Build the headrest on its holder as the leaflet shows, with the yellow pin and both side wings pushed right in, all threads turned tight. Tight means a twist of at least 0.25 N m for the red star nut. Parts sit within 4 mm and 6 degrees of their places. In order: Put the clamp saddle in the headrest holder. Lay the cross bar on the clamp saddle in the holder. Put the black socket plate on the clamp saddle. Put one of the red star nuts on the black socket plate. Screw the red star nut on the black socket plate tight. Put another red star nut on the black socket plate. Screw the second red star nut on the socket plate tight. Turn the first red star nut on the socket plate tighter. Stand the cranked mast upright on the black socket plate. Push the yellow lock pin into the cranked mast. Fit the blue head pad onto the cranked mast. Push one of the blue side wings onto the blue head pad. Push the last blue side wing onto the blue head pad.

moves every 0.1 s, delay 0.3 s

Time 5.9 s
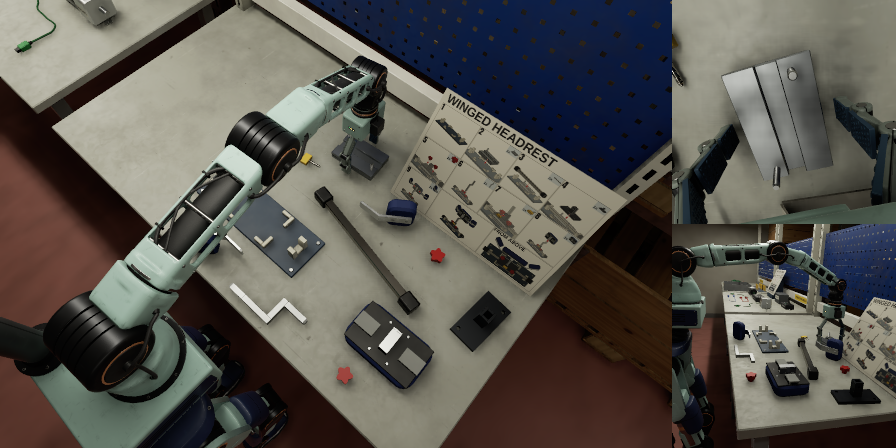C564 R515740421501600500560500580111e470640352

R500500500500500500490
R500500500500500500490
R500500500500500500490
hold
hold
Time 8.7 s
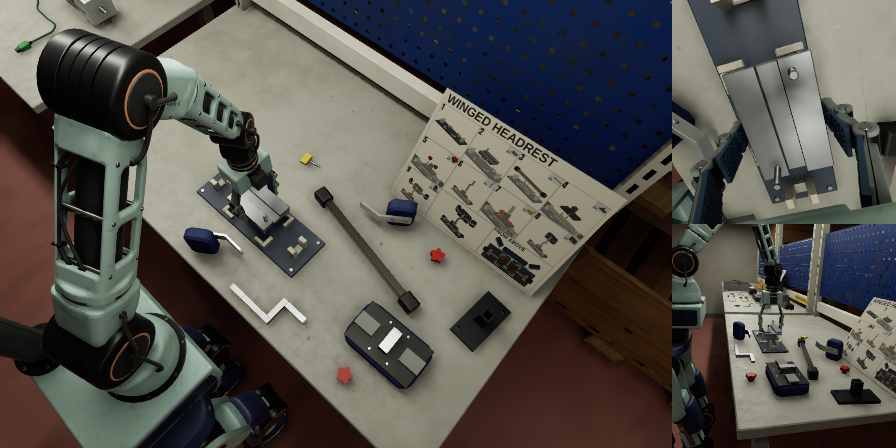C564 R451728375501600500567499575085e440584330

R500498500
hold
R500501500500499498500
R501503499499499496500
R501504499499500496500
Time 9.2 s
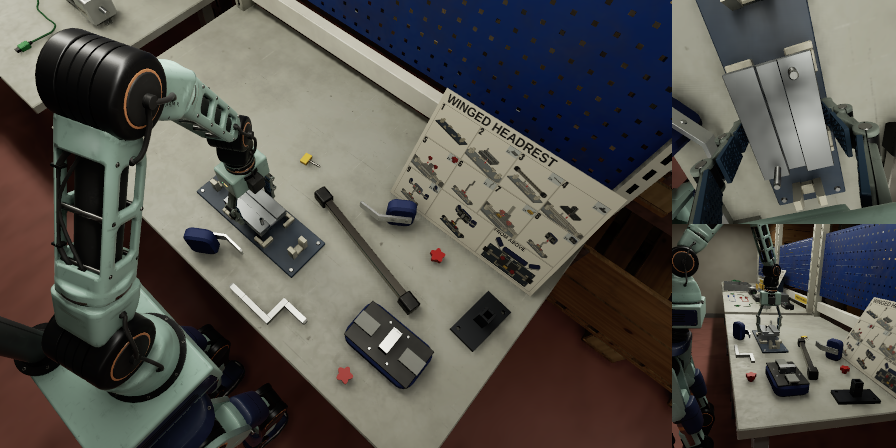C564 R450728375500600500567500574085e440583330

R501503499500500496500
R501503499500499496500
R500502500
R500501500
R500501500500500499500
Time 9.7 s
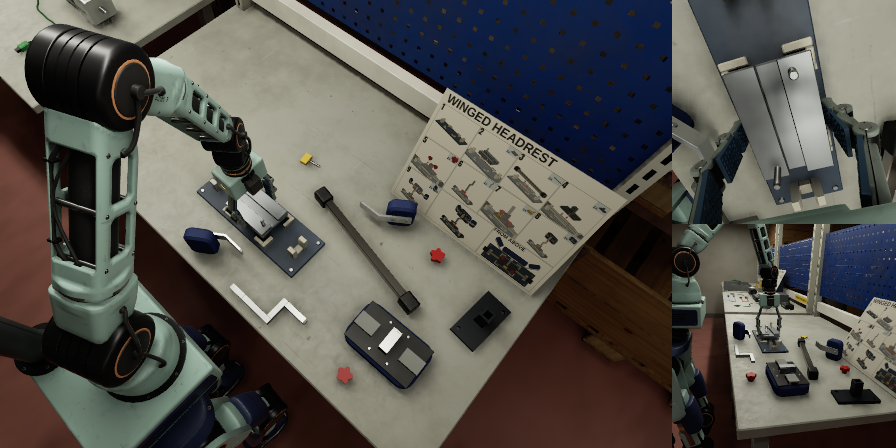C564 R451731374507600500566496575085e435584333

R500501500
R499500499
R499499498
R499499498
R499500500499499500500
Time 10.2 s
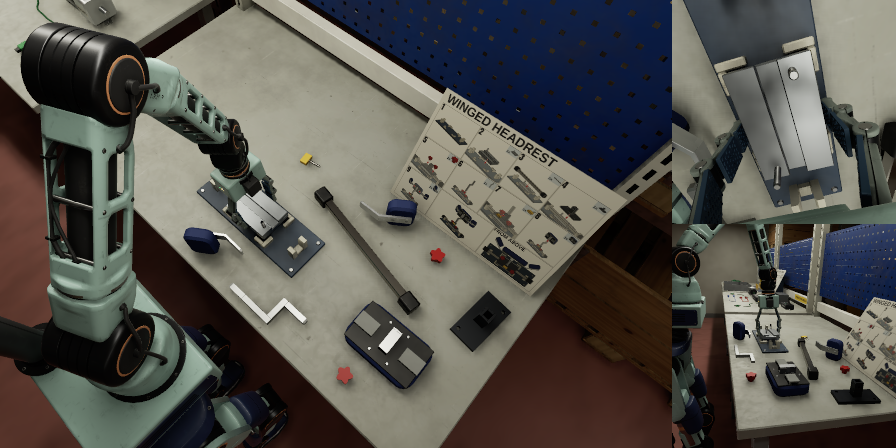C564 R451733374509600499566495575085e434585335

R499501501
R499500502
R499499502
R499499501501500501500
R499500501
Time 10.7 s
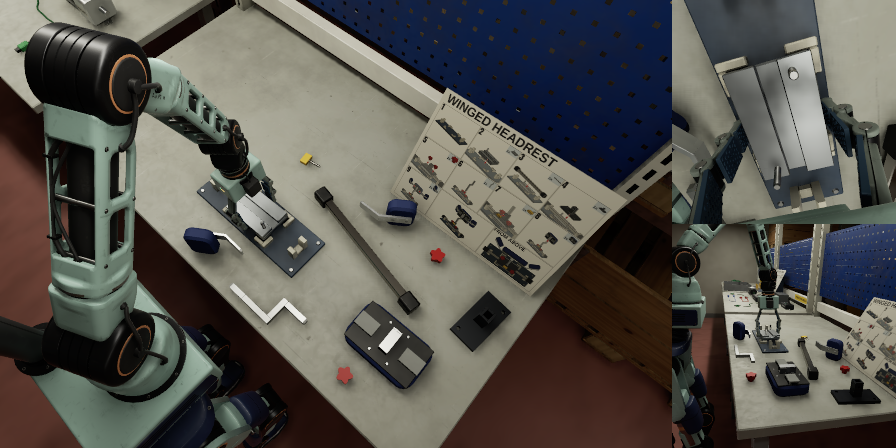C564 R450734374509600498566496575085e434586336

R499500501501499501500
R499500501501500501500
R498500500501502502500
R499501500
R500502500500500503500
